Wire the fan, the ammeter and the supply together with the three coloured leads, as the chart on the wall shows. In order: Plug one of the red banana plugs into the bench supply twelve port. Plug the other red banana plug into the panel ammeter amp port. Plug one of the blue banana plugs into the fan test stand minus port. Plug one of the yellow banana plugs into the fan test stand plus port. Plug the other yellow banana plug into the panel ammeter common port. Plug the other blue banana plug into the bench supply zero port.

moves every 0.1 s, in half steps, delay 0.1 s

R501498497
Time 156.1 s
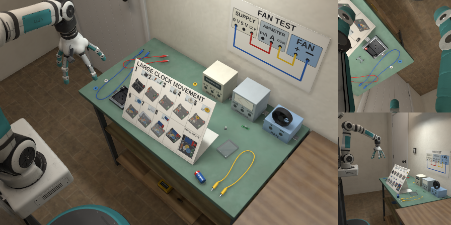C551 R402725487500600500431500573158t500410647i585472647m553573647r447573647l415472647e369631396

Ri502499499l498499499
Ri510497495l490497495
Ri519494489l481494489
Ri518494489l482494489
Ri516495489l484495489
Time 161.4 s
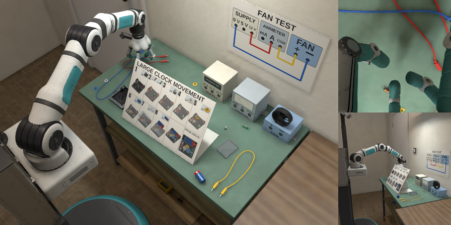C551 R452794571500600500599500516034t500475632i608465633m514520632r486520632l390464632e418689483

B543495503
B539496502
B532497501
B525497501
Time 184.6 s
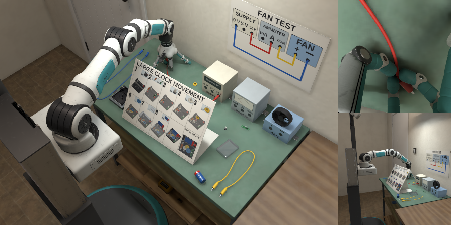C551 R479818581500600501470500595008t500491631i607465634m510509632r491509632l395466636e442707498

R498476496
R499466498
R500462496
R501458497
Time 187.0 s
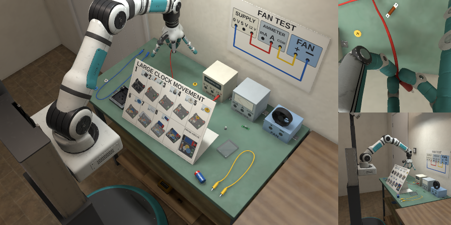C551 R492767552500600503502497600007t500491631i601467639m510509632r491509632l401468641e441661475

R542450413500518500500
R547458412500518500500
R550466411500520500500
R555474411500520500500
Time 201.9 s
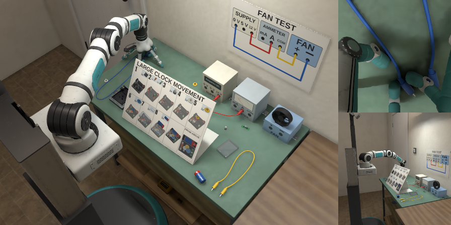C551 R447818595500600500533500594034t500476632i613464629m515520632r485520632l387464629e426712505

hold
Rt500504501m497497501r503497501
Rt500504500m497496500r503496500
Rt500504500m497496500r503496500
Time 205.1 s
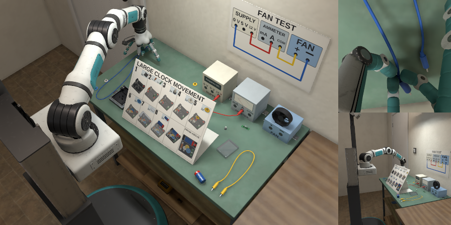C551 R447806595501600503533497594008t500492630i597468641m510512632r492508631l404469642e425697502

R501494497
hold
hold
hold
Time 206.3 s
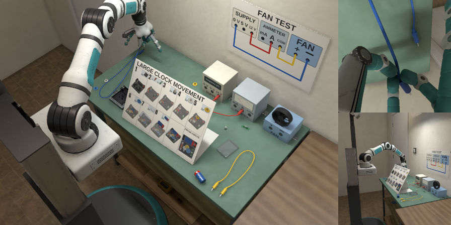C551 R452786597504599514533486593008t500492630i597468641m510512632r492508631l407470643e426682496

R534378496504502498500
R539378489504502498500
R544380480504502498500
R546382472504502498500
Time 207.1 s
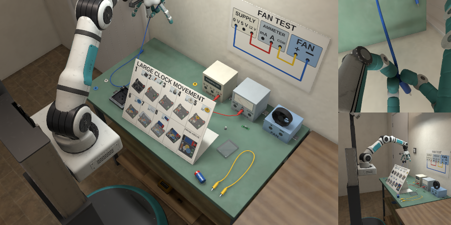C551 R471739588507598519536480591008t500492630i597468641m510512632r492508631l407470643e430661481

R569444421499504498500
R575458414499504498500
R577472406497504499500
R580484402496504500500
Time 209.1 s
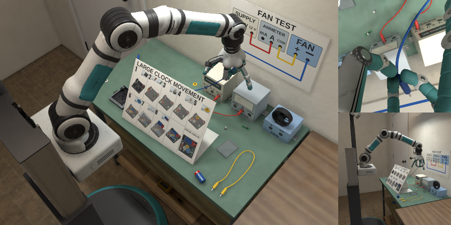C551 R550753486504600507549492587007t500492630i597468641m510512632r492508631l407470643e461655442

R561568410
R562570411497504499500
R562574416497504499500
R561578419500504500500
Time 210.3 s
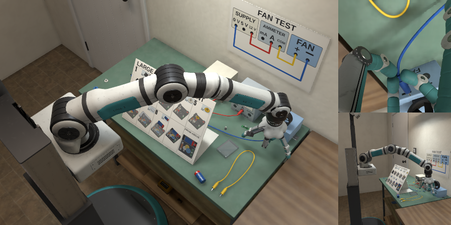C551 R586802443505599509556490583007t500492630i597468641m510512632r492508631l407470643e491698427

R510536497
R506526503503500496500
R505516509503500496500
R504510507
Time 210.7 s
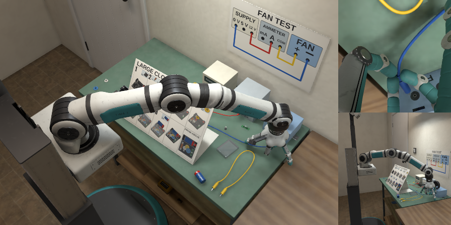C551 R588810442507599511556487582007t500492630i597468641m510512632r492508631l407470643e492704427

R503502505
hold
hold
hold
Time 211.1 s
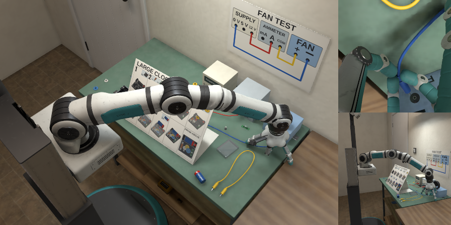C551 R589811443507599512556486582007t500492630i597468641m510512632r492508631l407470643e492706427

R497498499
hold
R494498501
hold
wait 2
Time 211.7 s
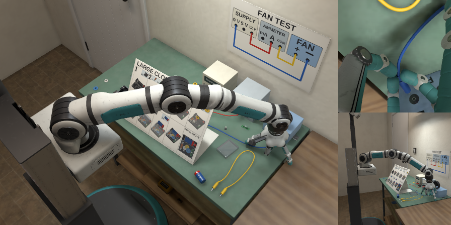C551 R589811443507599512556486582007t500492630i597468641m510512632r492508631l407470643e492705427

R502498504501500497500
R504500507
R505500509504498498500
R507498510504498498500
R507498510
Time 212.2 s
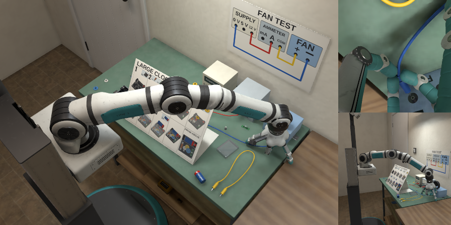C551 R590812445509599513555484582007t500492630i597468641m510512632r492508631l407470643e493707427

R506496511501500497500
R504496507
R504494507504500498500
R503490505505500497500
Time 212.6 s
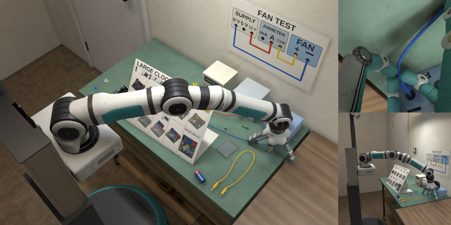C551 R592812447510599514555483582007t500492630i597468641m511511632r492507631l407470643e493709428

R505488504506500495500
R505488506508500494500t500501500m497500499
R505492509510500493500
R506492508512500492500
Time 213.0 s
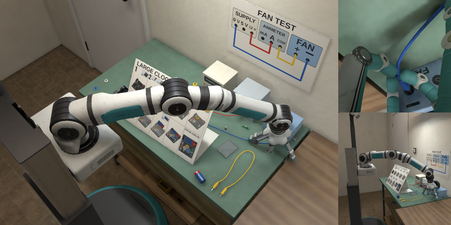C551 R593811448513597519554477581005t500492630i597468641m511509631r493505630l407470643e492706427

R505494506510500493500m496501500
R502496504504500495500r503502501
hold
hold
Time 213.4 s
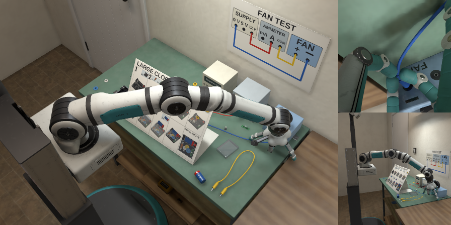C551 R594810448516596524553471579004t500492630i597468641m511508631r493505630l407470643e492704426

Rt500501500
Rt500503499m495500498r503501499l498499499
R501496506504500498500t500507495i501500499m492496495r506497496l497499499
R503496505504500495500t500512489m489492490r509493491l498499499
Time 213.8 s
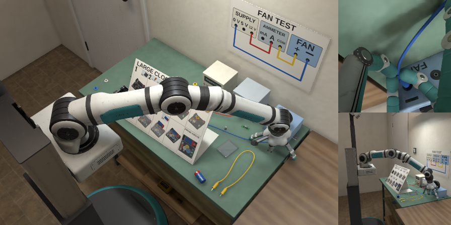C551 R594810449517595525553470579003t500494630i597468641m511507631r493504630l405469642e492704426

R503496505506500495500t500513489i499500501m488491490r510492491l502501501
R504494507508500494500i496501502l504502502
R507494510i496501502l504502502
R509494513504500498500i498501501l504501502
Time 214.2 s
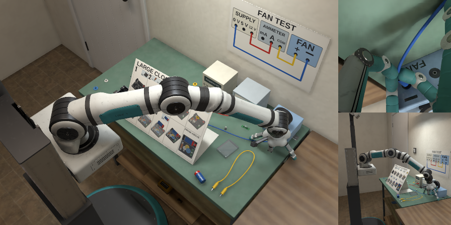C551 R594810449520594529552465578000t500495629i594469643m510506630r494502629l408470643e492703425

R513494516i497501501
R515492517
R515490517i497501502r510494491
R517490520499500498500t500513489i497501501
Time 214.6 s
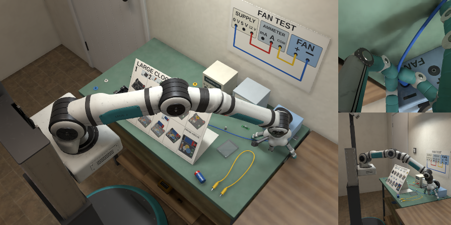C551 R595810450520593530552464577000t500494630i592470644m510505630r494501629l410471645e492705425

R520490521t500514489
R520490521
hold
Rt500515488m488494491r510495490
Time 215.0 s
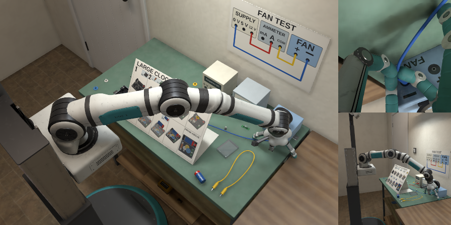C551 R595810450521593530552463577000t500493630i589471645m511504630r494500630l410471645e492705425

hold
R518492522
hold
R515492519
R510494515499498498500
R505496509
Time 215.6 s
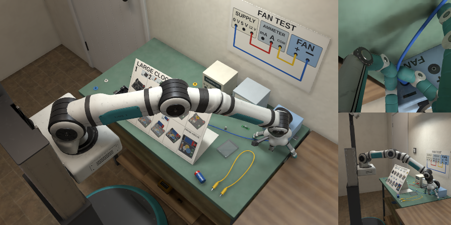C551 R595810450521593530552463577000t500493630i589471645m511503630r494499630l410471645e492704425

R496496502
R492498497499500498500
R489500492m489493490r508494490
R490498494499500498500t500507493i506498497m492497494r505498494l495498497
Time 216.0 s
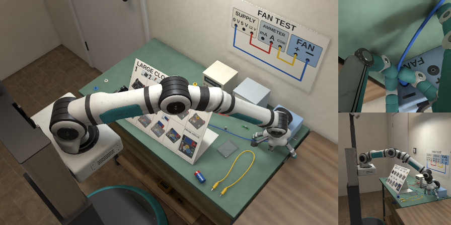C551 R595810450522593531551462577000t500495631i589471645m510505631r494501630l410471645e492701425

R491498496499500498500t500493500i513496493m499504499r498508500l484495491
Rt500483503i518494489m504510502r494513502l483495489
R493498495499500498500t500482504m504511502r493514503l485495489
R495496496t500488502i511496491m503510502r494515503l494498495
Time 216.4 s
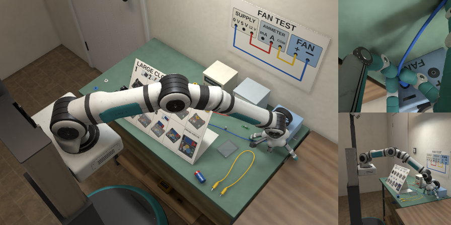C551 R594810449523592530551462577015t500485632i603466637m512512632r490509631l395466636e491699424

R495496498496500500500t500496500i508498494m500505501r497507502
R493494495492502502500m499501500l496499496
R489490492488504504500i503499498l496499496
R486480487484504508500r501500500
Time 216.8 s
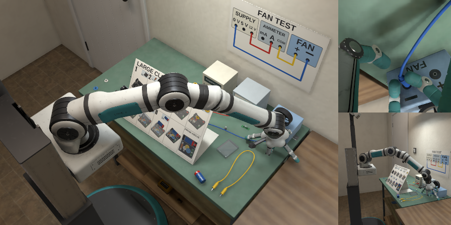C551 R593810447523594526552465578030t500478633i613464629m513519633r486518633l391465633e491698425

R486464487480506513500l498499498
R486446487479506516500
R488430490479506516500r500499500
R491412491483506511500
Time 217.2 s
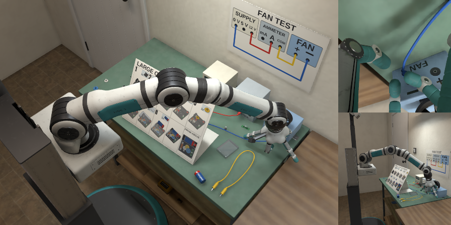C551 R590802444515598512557481580029t500478633i612464630m513518633r487518633l392465634e490694428

R493404495487506509500l496499496
R493420495490508507500
R492450497495512507500t500499500m501501500r499502500
R487476493500524504500t500497500m502502500r498502500
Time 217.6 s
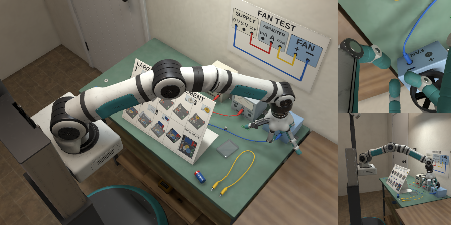C551 R589785443509600503563492578029t500478633i611464631m513518633r487518633l392465634e487688429

R481488485501536502500
R472496476501550502500r499501500l496499497
R466500470504560503500
R463502467505568504500
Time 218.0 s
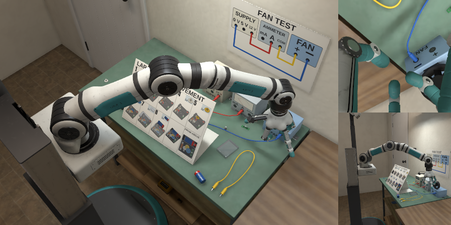C551 R584783438508600501586493550034t500475633i611464631m515520633r485520633l390465632e485682427

R459502465505572504500l497499497
R458502463504574503500
R457502461504574503500
R457502461503574505500
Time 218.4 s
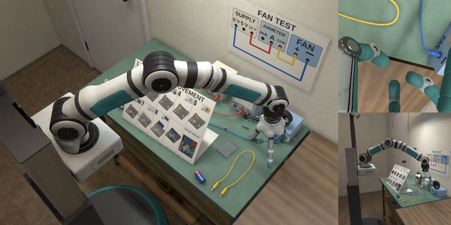C551 R577784431506600501600494505034t500475633i611464631m515520633r485520633l388464630e481674424

R457502461503576505500
R456506464502576504500
R454510468502576504500
R453514470502576504500
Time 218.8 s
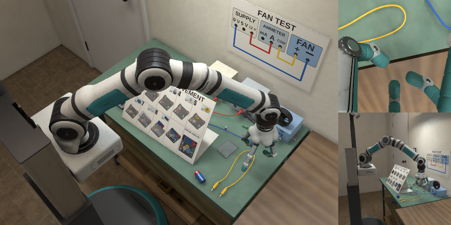C551 R568786423503600500587497451034t500475633i611464631m515520633r485520633l387464629e478669420

R452516473501576502500
R450518474501576502500
R449520475501576502500
R449522475501576502500
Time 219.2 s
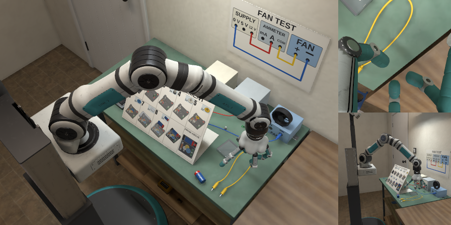C551 R558790417501600500547499412034t500475633i611464631m515520633r485520633l387464629e475665418

R450522477501576502500
R450522477500576500500
R450520477500576500500
R450520477502574499500
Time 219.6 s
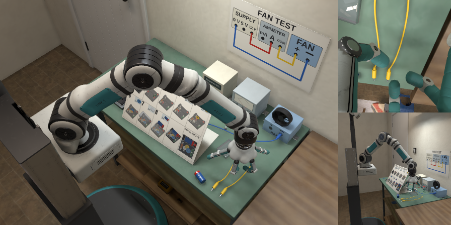C551 R548795412501600500492500400034t500475633i611464631m515520633r485520633l387464629e473662415

R454520477500568500500
R460518480500558500500
R468514487500546500500
R477508490500532500500
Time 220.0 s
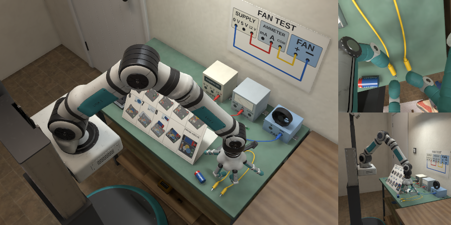C551 R539799408501600500448501415034t500475633i611464631m515520633r485520633l387464629e471660413

R485504492500522500500
hold
hold
hold
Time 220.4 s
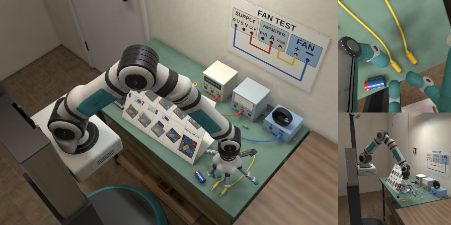C551 R536801406501600500437501423034t500475633i611464631m515520633r485520633l387464629e470660412

R493510504
R488524508500496500500
R484546513501494502500
R481560515500492500500
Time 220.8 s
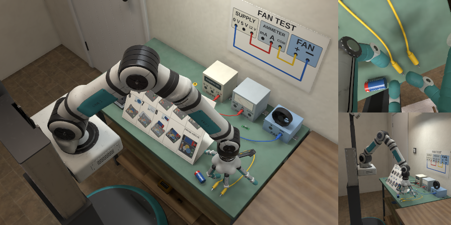C551 R535804408500600500438500422034t500475633i611464631m515520633r485520633l387464629e473662413

R481558512500494500500
R488546508500496500500
R493534504
R496522502
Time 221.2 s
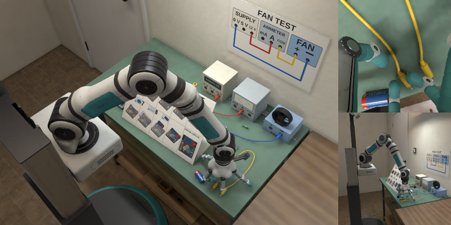C551 R533816410500600500441500419034t500475633i611464631m515520633r485520633l387464629e477668414

R498512501
hold
R497504499
Rt500502500m499499500r501499500
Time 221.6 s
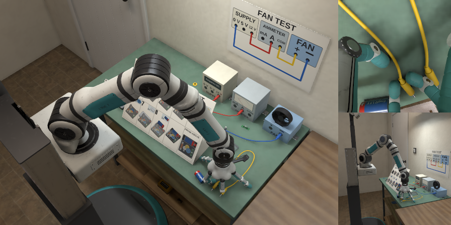C551 R532818410500600500441500419034t500475632i611464631m514520632r485520632l387464629e478669414

Rt500505500m497496500r503496500
hold
Rt500504501
Rt500503501m498497501r503497501
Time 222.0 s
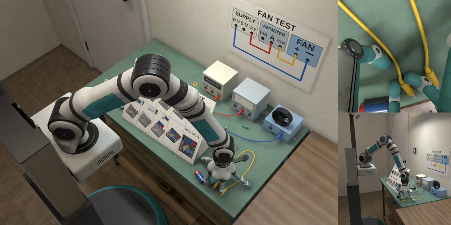C551 R532818410500600500441500419025t500480632i611464631m512517632r488516632l387464629e478669414

Rt500503501m498497501r502497501
Rt500504501m498497501r503497501
Rt500504500m497496500r503497500
Rt500504500r503496500
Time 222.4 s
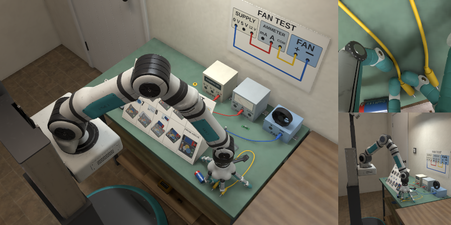C551 R532818410500600500441500419017t500484632i611464631m510513632r490513632l387464629e478669414

Rt500504500m497497500
Rt500504500m497497500r503497500
Rm496497500r503497500
Rt500501499i501500499m498499499r502499499l501500501
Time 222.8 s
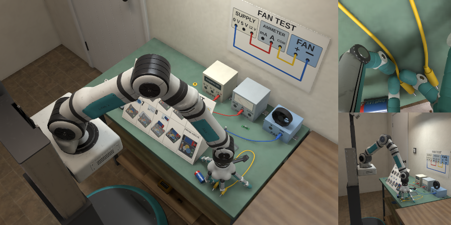C551 R532818410500600500441500419010t500489632i611464631m509510632r491510632l387464629e478669414

Rt500503498i497501502m496498498r504498498l506502505
Ri495502504
R498496501i495502505l506502505
R498490501i495501504l506502505
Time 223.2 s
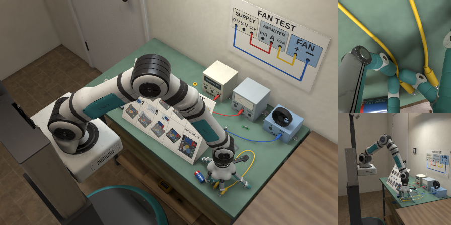C551 R533818410500600500441500419007t500491631i607465634m509509632r491509632l391465633e478669414

R496484502i496501503l506502505
R497476499r504498498l506502505
R497468499i497501502l506502504
R497462499t500500501i498500501m497500499r503499499l503500502
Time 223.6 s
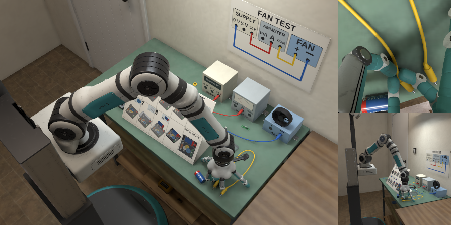C551 R533815410500600500441500419007t500491631i603467638m509509632r491509632l398467638e476666414

R498458501l499499499
R498460501l499499499
R497474499m496499499l499500499
R497490499i500501500
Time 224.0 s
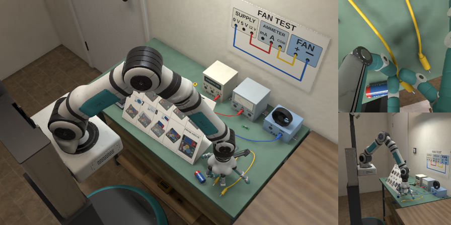C551 R532807410500600500441500419007t500491632i601467639m510509633r491509633l399467639e472661414

hold
Rm496499498
Rt500501499
R500494500500496500500r504499498
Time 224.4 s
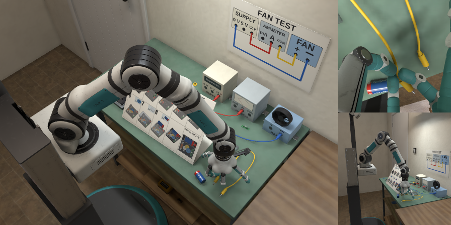C551 R532806410500600500441500419007t500491632i601468639m509509633r491509633l399467639e472661414

R502490499500492500500
R506482499500484500500
R511474499500476500500
R516462501498468501500
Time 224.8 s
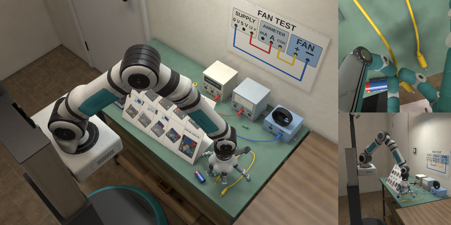C551 R534804410500600500448500414007t500492631i601468639m509509633r491509633l399467639e471660414

R522454502498460501500
R526444502500450500500
R533438503500440500500
R537434506498434501500
